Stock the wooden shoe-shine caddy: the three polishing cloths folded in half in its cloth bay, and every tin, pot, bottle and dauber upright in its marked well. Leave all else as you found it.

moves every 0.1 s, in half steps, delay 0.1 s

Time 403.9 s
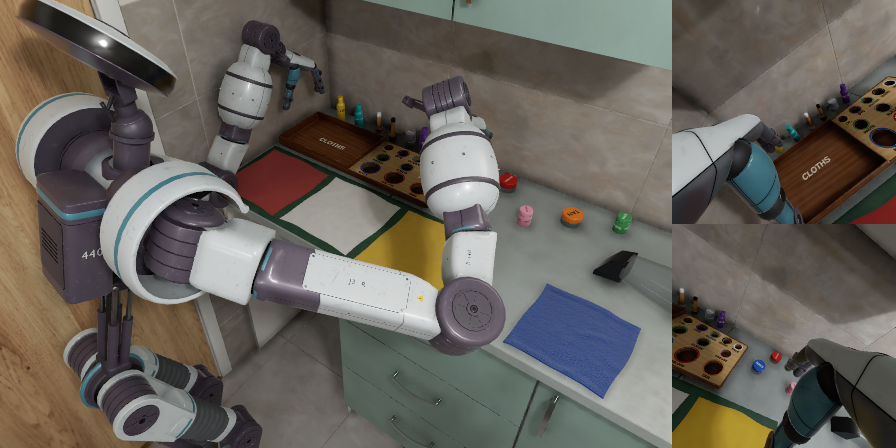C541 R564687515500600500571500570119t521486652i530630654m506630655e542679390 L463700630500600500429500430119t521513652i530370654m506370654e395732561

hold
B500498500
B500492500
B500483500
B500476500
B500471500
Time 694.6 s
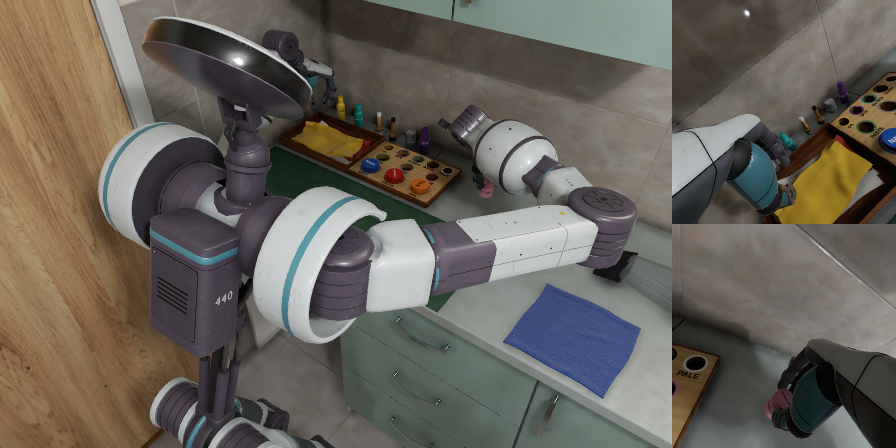C541 R591727551500600500586500551028t521533653i530582655m506581655e604662427 L475710638500600501423500436031t521468653i530416655m506416654e401720548

R434500559
R431500560
R427502561
R427504563
R434504557
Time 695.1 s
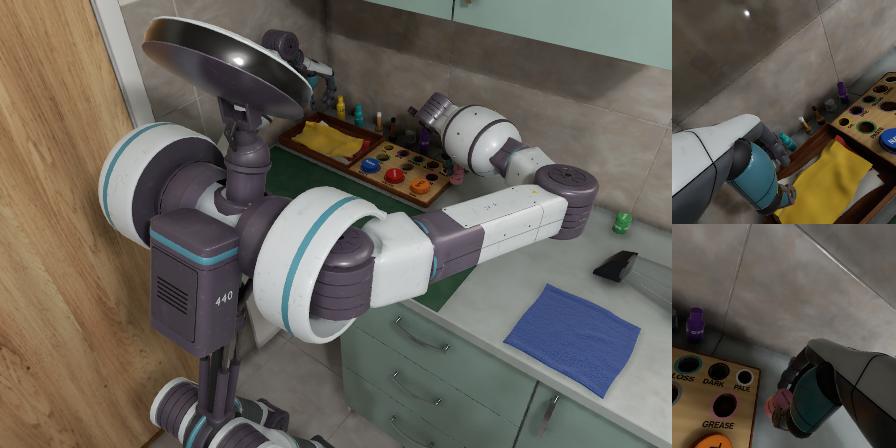C541 R573727568500600500586500551028t521533653i530582655m506581655e595664447 L475710638500600501423500436031t521468653i530416655m506416654e401720548

R444504546
R461506533
R478508520
R491512506
R498516502
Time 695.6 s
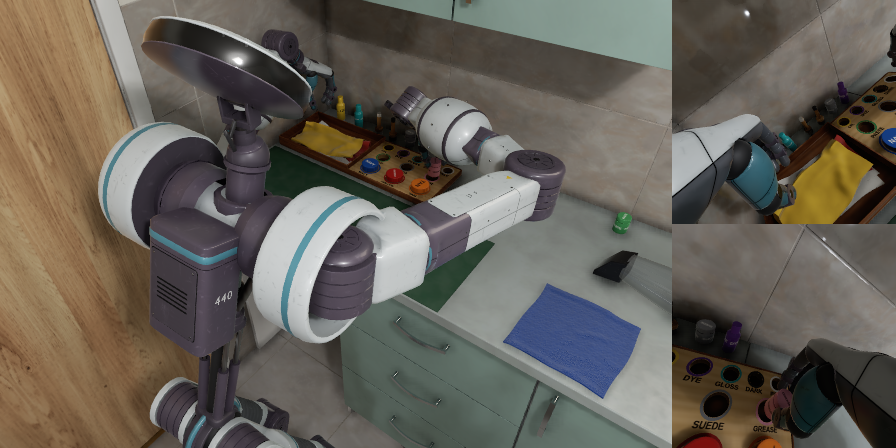C541 R560729579500600499586500551028t521533653i530581655m506581655e586665461 L475710638500600501423500436031t521468653i530416655m506416654e401720548

R500514500
R500508500
R500504500
hold
hold
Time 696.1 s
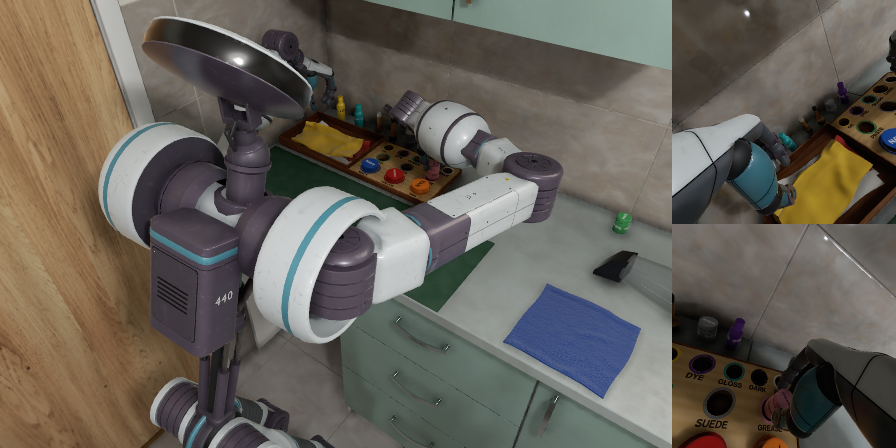C541 R559732579500600500586500551028t521533653i530581655m506581655e586667461 L475710638500600501423501436031t521468653i530416655m506416654e401720548

hold
R498502500
R498504500
R498506500
R500508500
R500508500
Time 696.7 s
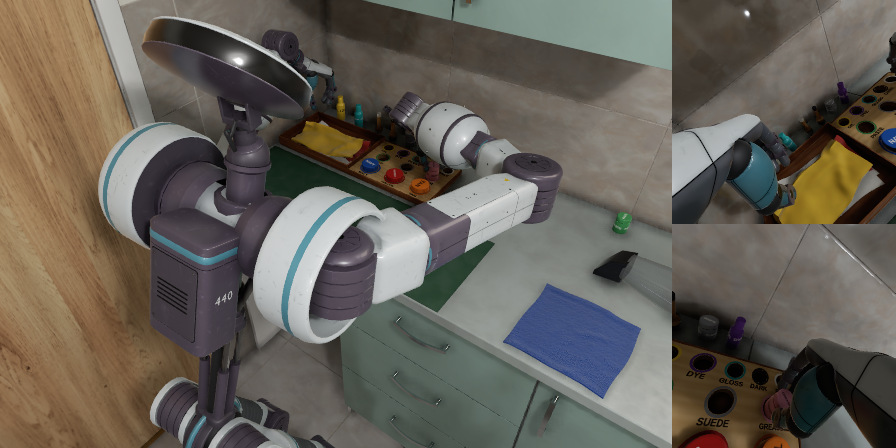C541 R559733579500600500586500551028t521533653i530581655m506581655e586667461 L475710638500600501423501436031t521468653i530416655m506416654e401720548

R500508500
R500508500
R500508500
R500508500
R500506500
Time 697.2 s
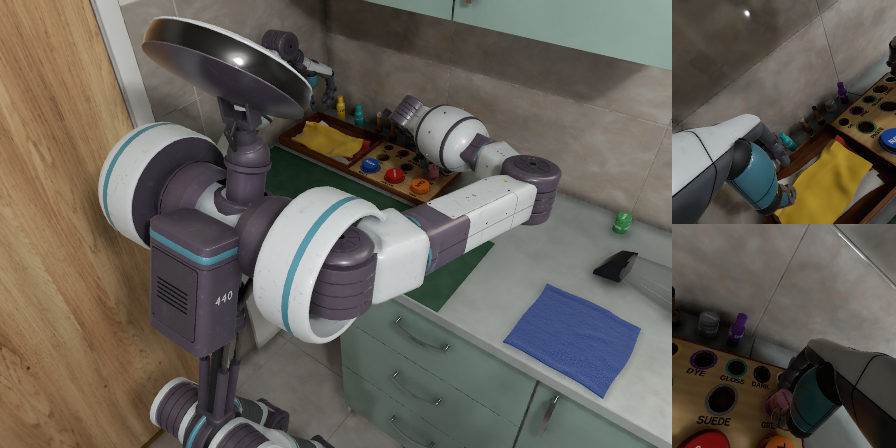C541 R559736579500600500586500551028t521533653i530581655m506581655e585668461 L475710638500600501423501436031t521468653i530416655m506416654e401720548

R500504500
hold
R500502500
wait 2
R500504500t502512497m500496498
R500508500t502509498i499494498m500497498
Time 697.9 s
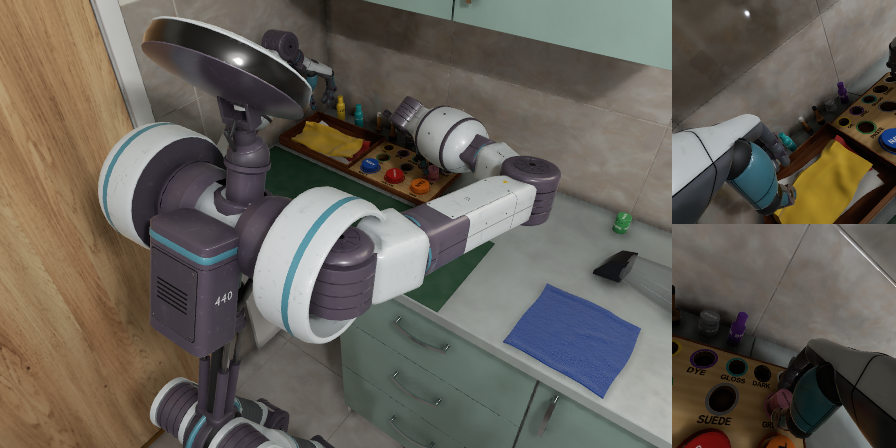C541 R559736579500600500586500551028t522533653i530581655m506581654e585669461 L475710638500600501423501436031t521468653i530416655m506416654e401720548

Rt500503500i500498500m500499500
Rt499500500i500501500m500501501
Rm500501501
Rt500500499i500501500m500501500
Rt500499500i500501500m500502500
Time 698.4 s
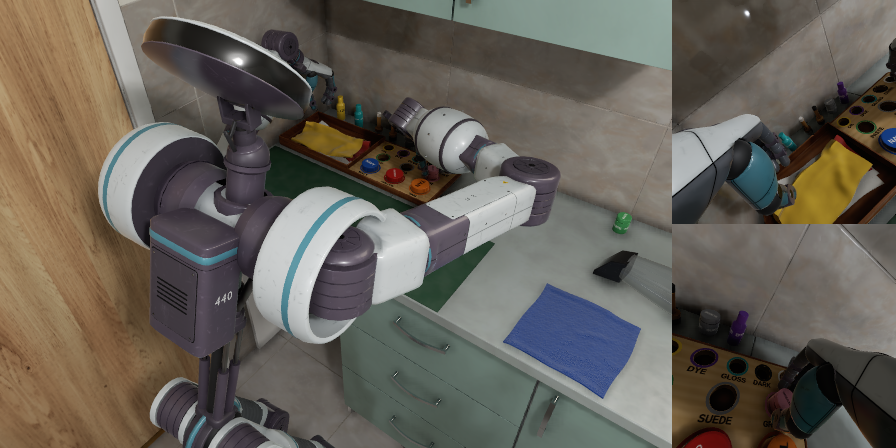C541 R559737579500600500586500551031t521531653i530582655m506582655e585669461 L475710638500600500423500436031t521468653i530416655m506416654e401720548

Rt500497500i500504500m500504500
Rt500494500i500508500m500507500
Ri500507500
Rt500498500i500504500
hold
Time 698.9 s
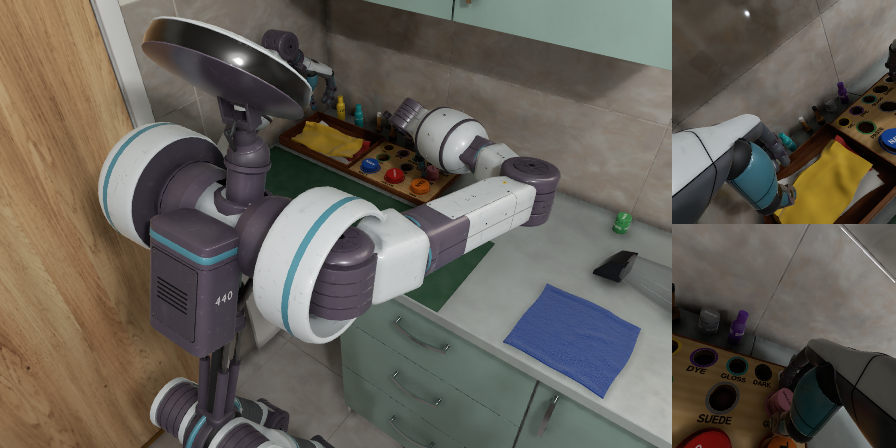C541 R559737579500600500586500551044t521526653i530590655m506589655e585669461 L475710638500600501423501436031t521468653i530416655m506416654e401720548

hold
Ri499499500
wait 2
R500484500
R500468500
R502462500
R502468500
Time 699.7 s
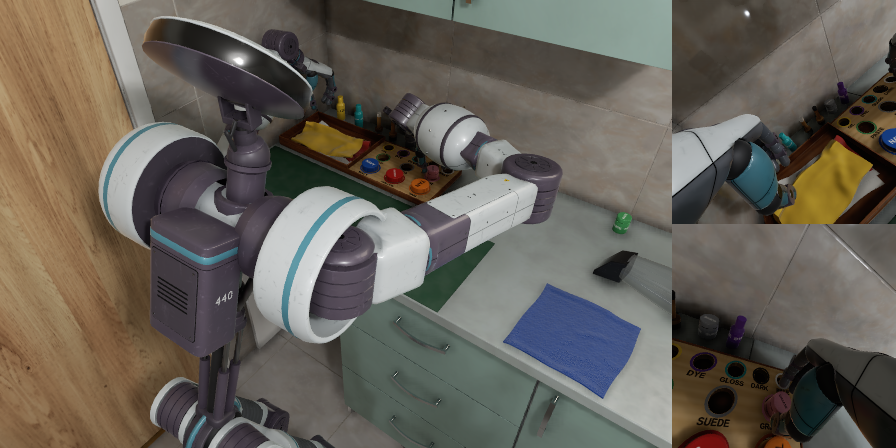C541 R559732579500600500586500551043t521526653i529589655m506589655e586666461 L475710638500600501423501436031t521468653i530416655m506416654e401720548

R507476495500502500500
R516484491500504500500
R534490480500506500500
R550490471500508500500
R566490462500510500500
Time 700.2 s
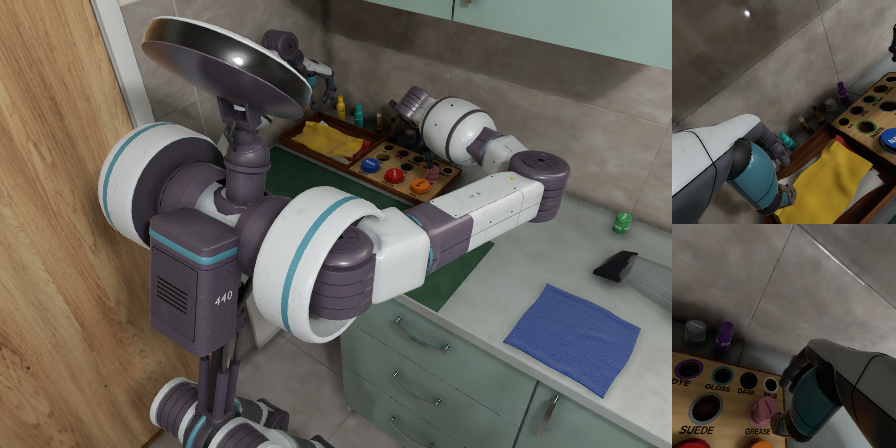C541 R566727575501600500588499548043t521526653i529589655m506589655e590664457 L475710638500600500423501436031t521468653i530416655m506416654e401720548

R576490455500512500500
R585492449500514500500
R590494446498516500500
R594498445498516502500
R596498445500516502500
